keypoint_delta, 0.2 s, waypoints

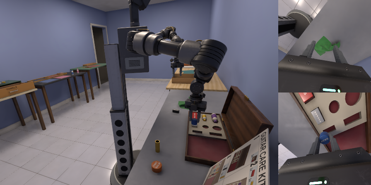R 306 448 761, -1 100 0, 83 0 -56, 32. L 342 294 1332, 1 100 0, 98 0 21, 59. Base. Camera 546, -2 32 95, 100 6 0

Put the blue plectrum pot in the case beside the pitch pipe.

R557512523526500484475500519 L500500500 B500500500
